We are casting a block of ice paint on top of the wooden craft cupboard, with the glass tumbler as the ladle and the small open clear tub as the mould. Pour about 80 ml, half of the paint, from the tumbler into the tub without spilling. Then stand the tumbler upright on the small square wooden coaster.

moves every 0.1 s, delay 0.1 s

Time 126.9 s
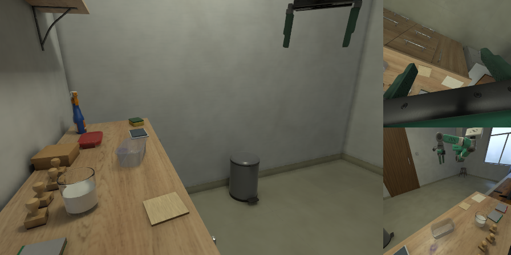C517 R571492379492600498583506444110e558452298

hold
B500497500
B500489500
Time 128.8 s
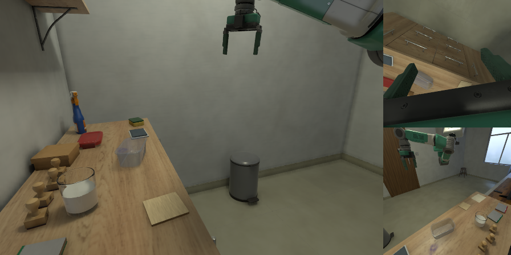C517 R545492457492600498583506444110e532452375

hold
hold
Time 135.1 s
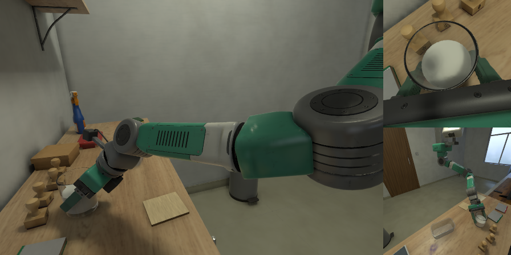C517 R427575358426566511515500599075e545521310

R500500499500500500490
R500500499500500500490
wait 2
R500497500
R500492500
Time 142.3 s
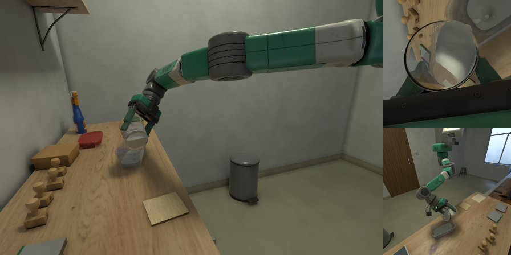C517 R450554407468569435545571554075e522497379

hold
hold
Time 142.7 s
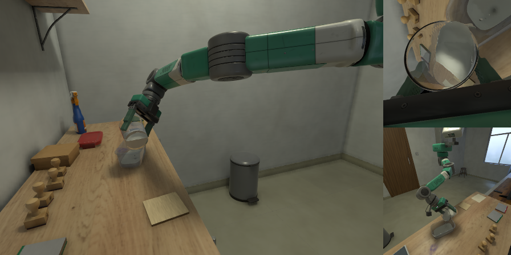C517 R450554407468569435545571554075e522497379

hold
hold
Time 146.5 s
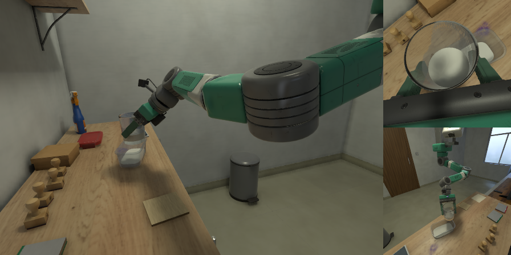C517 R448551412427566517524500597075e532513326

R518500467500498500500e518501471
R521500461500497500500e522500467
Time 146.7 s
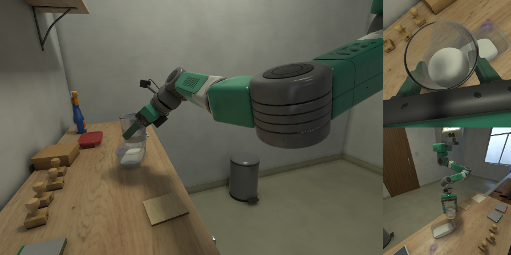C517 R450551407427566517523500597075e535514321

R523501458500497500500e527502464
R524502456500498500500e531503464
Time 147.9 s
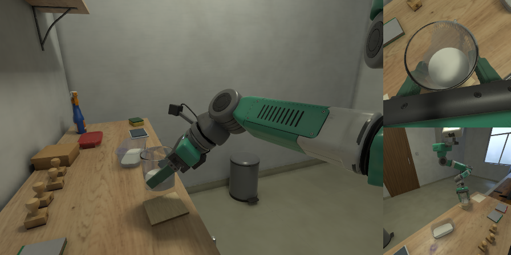C517 R477563359426566510513500599075e576520286

R503519495
R501515498
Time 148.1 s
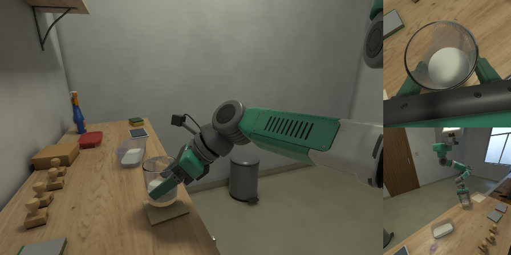C517 R478568356426566509513500599075e579522286

R500509499
R500505500
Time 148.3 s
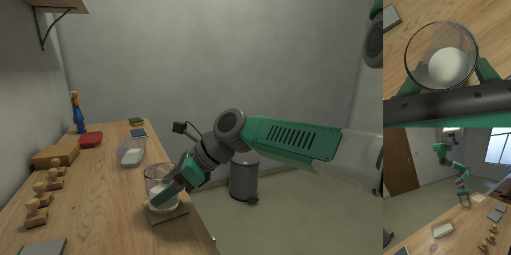C517 R478571356426566510513500599075e580524286

R500502500
R500501500
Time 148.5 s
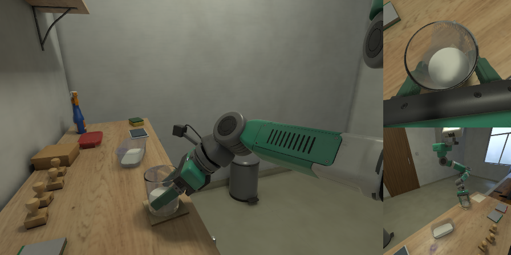C517 R478573355426566509513500599075e580525287

hold
hold
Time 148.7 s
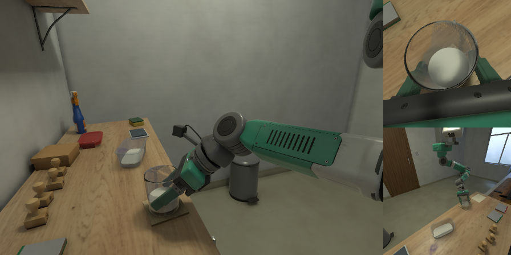C517 R478573355426566509513500599075e580525287

hold
hold
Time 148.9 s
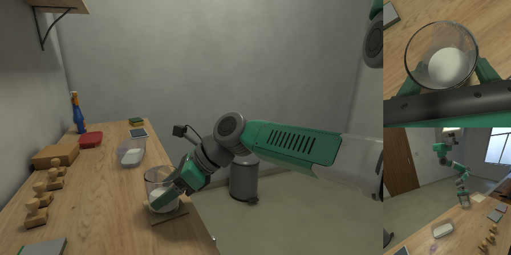C517 R478573355426566509513500599075e580525287

R500501500500500500535
hold
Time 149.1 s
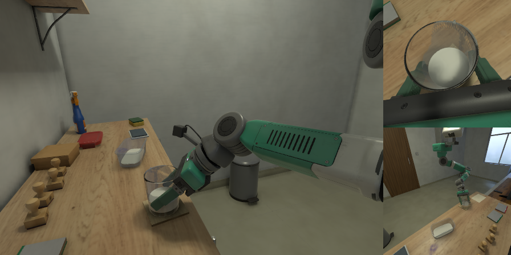C517 R478573355426566509513500599075e580525287

hold
hold
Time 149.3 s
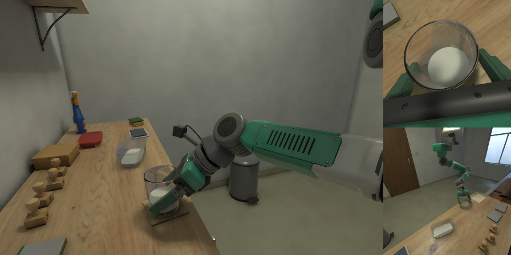C517 R478573355426566509513500599110e580525287

R502499500
R505496500
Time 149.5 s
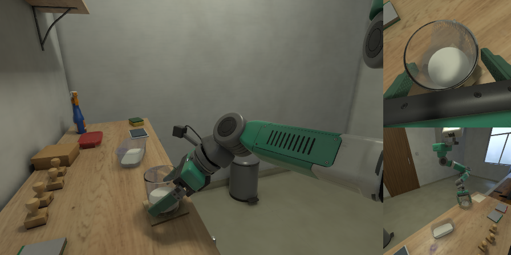C517 R478573355426566509513500599110e580525287

R510491499
R516485498
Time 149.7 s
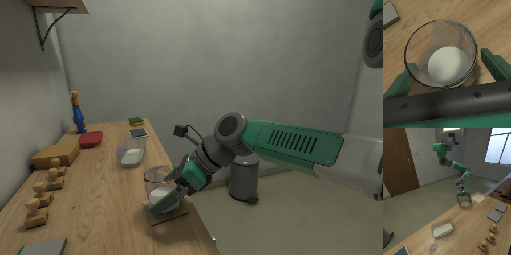C517 R479573355426566509513500599110e581525286

R523479497e515486489
R529475497e518483488
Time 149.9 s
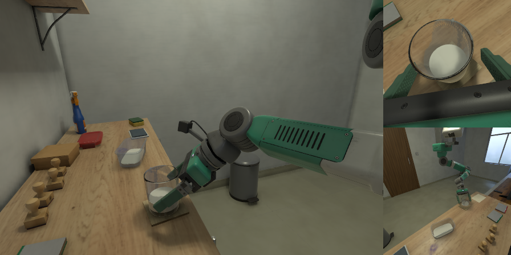C517 R482570355426566509513500599110e583524285

R529475496e520483489
R526477497
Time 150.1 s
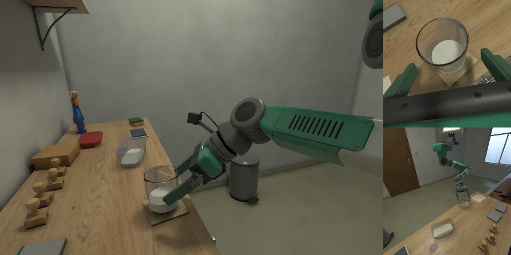C517 R486566354425566509513500599110e587520282

R520482498
R513488499
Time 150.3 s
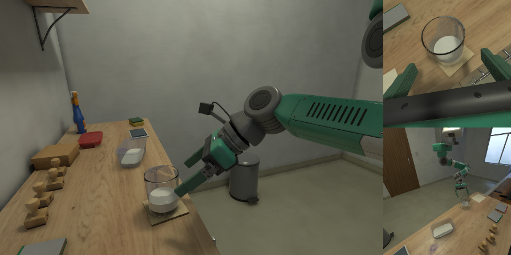C517 R493560353425566509513500599110e591517280

R507494499
hold
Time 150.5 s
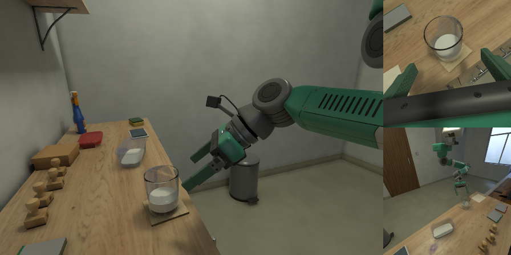C517 R497557353426566509513500599110e594516279

hold
R500500500
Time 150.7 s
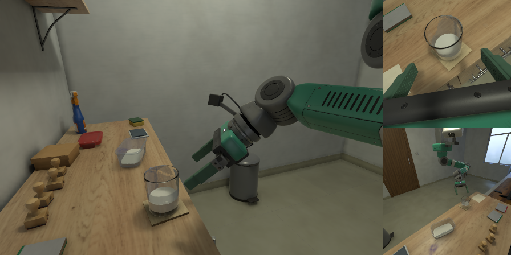C517 R498556353426566510513500599110e594515279

hold
R500497500
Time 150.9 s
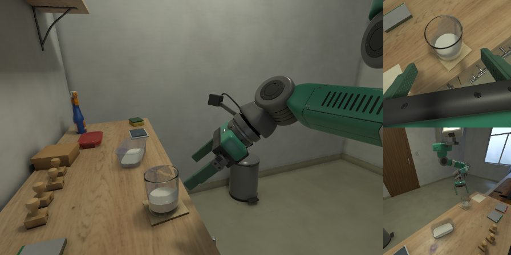C517 R498556353426566509513500599110e594515279

R500491500e499490500
R500483500e499482500
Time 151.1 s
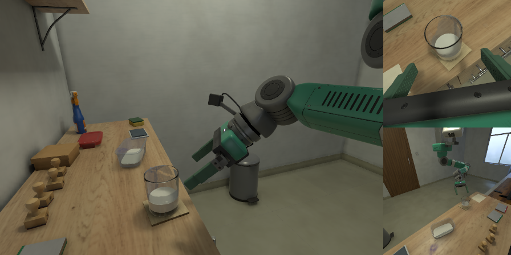C517 R498556353426566509513500599110e594515279

R500477500e499477500
R500474500e499476500
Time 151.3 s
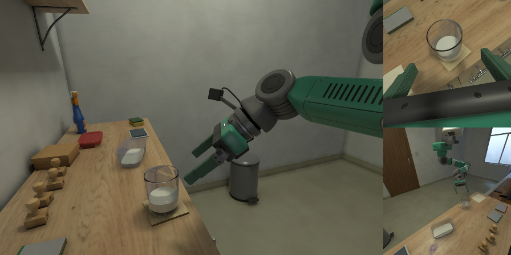C517 R498553353426566509513500599110e594511279

R500475500e499476500
R500480500e499479500
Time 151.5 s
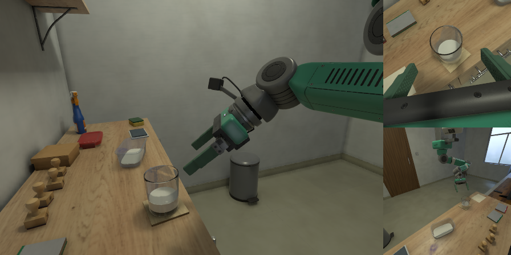C517 R498548353426566509513500599110e594506279

R500486500e500484501
Re501491501
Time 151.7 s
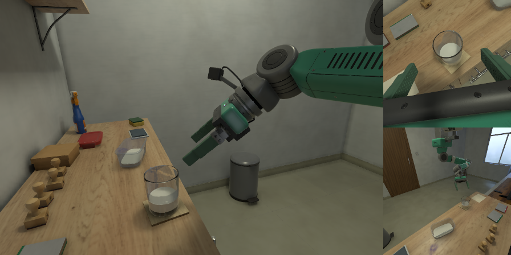C517 R498542353426566509513500599110e594502278

R500499500
hold
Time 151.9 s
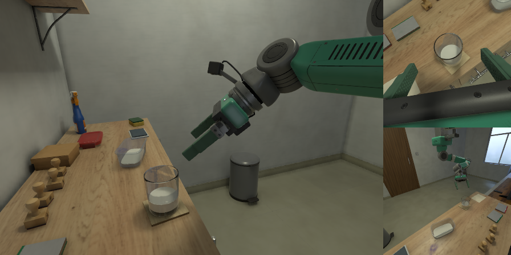C517 R498540353426566509513500599110e594499279

hold
hold
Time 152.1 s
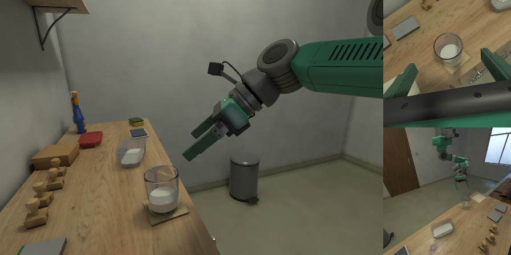C517 R498541353426566510513500599110e594499279

hold
hold
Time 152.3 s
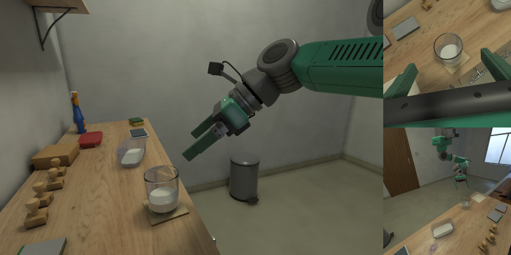C517 R498541353426566510513500599110e594499279

hold
hold
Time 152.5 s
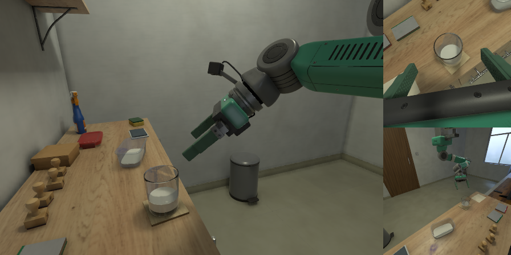C517 R498540353426566510513500599110e594499279

hold
hold
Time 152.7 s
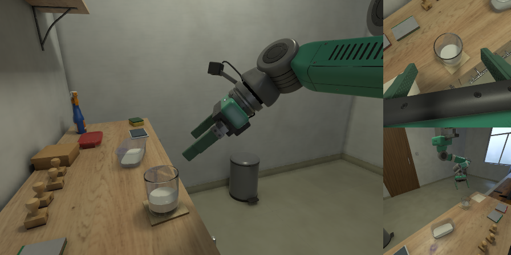C517 R498540353426566509513500599110e594499279

hold
hold
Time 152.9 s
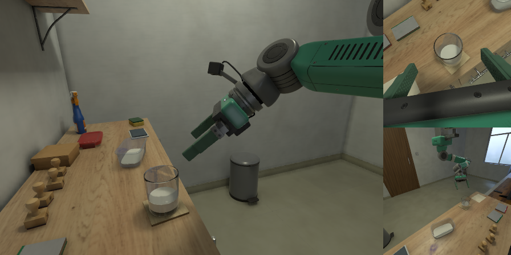C517 R498540353426566509513500599110e594499279

hold
hold
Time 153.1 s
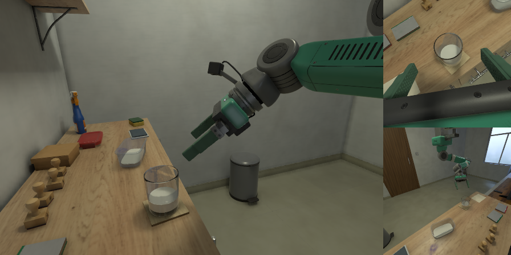C517 R498540353426566509513500599110e594499279

hold
hold
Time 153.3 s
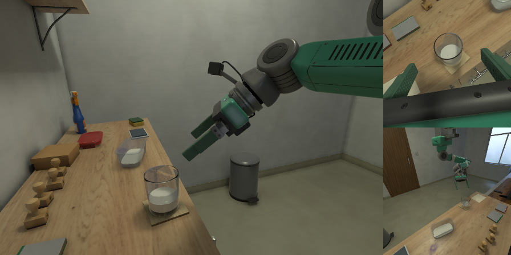C517 R498540353426566509513500599110e594499279

hold
hold
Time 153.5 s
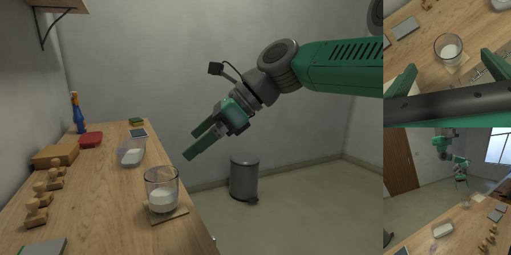C517 R498540353426566509513500599110e594499279

done
